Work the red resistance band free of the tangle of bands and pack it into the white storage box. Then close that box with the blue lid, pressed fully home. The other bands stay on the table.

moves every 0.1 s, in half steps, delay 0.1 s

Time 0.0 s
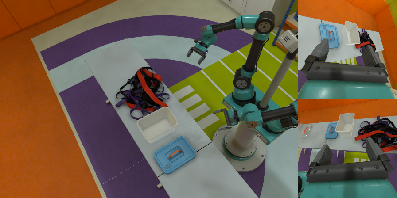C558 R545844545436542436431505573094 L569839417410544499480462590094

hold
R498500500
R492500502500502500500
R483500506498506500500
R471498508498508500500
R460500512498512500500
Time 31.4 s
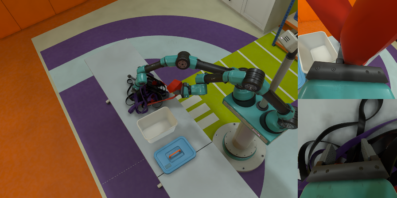C558 R424944560457588519541500591070 L507870496403520512512500599012

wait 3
R500510500
R500514500
R502516500
R500512502
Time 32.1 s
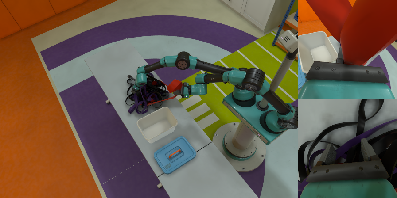C558 R424945560457588519541500591070 L507870496403520512512500599012

R500512502
R500514500
R500516500
R502516502500500500460
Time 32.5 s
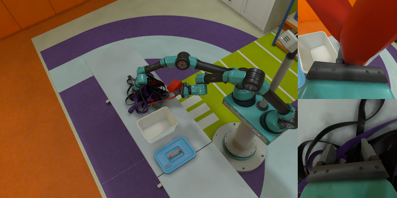C558 R424946560457588519541500591070 L507870496403520512512500599012

R502512502500500500460
R500510500500502502460
R500510498500502502460
R500508498500500502460
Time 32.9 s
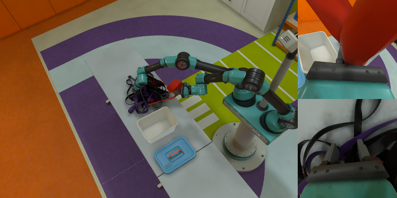C558 R424948560457588519541500591048 L507870496403520512512500599012

R500504498500500502460
R500502498500500500466
R499504496
R500508498
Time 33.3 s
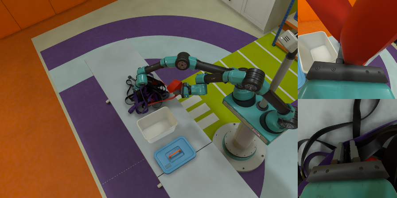C558 R424948560458589519541500591014 L507870496403520512512500599012

R500512498
R500514498
R500514498
R500514498
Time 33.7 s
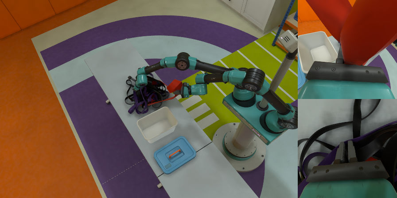C558 R424949560457588519541500591008 L507870496403520512512500599012

R500516498
R500518498
hold
R502518498
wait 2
R500520498
R500522498
R502524498
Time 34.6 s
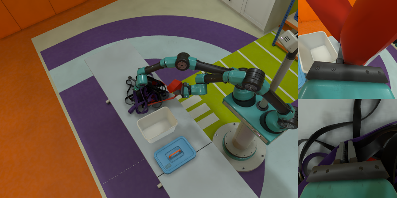C558 R424949560457588519540500591008 L507870496403520512512500599012

hold
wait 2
R502526498 L498476502
L495454505502500498500
L493436507501500496500
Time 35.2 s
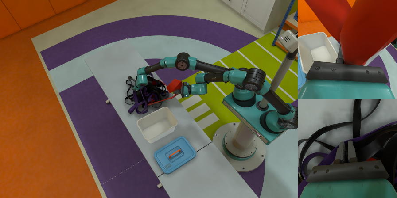C558 R424949560457588519541500591008 L506867496403520512512500599012

L494430509
L496422509
L495424507499502496500
L497422507499500496500
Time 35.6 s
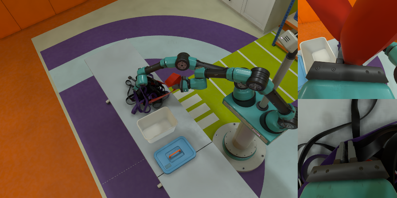C558 R424949560457588519541500591008 L505852498403521511511500599012

L499422504
L501422504499500496500
L502418502500498498500
L504420499500498500500
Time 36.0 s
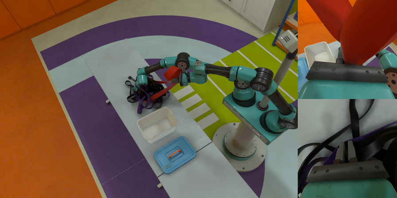C558 R424949560457588519541500591008 L504836499403521509509500600012

L508420498500500502500
L509418496500502502500
L509418496500502502500
L509418494500500502500
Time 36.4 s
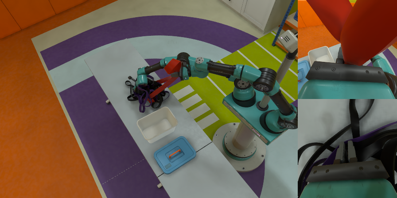C558 R424949560457588519541500591008 L504820499402519508508500600012

L511416496500500502500
L511418496501502504500
L511418496501502504500
L511424494500502502500
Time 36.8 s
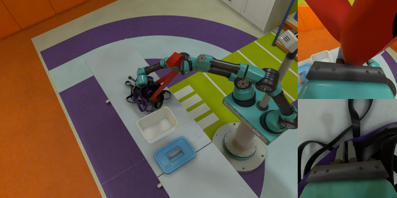C558 R424949560457588519541500591008 L505804498402515508508500600012

L509442496500504502500
L502466500
L502482500
L500492500500500498500
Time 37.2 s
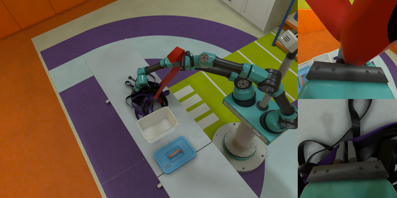C558 R424949560457588519541500591008 L507794498401514510510500600012

hold
hold
hold
hold
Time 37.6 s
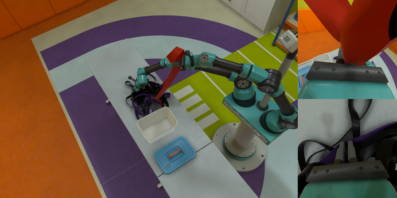C558 R424949560457588519541500591008 L507794498401514509510500600012

hold
hold
hold
L502500500
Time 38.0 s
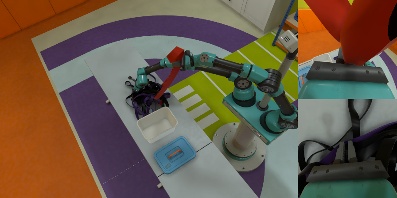C558 R424949560457588519541500591008 L507794498401514509510500600012

hold
hold
hold
hold
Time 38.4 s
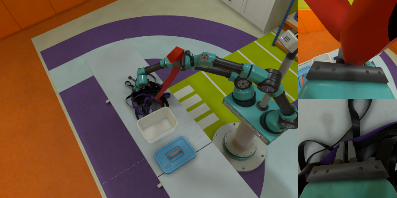C558 R424949560457588519541500591008 L507794498401514509510500600012

hold
hold
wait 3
L504478497500500502500
L505454497501500504500
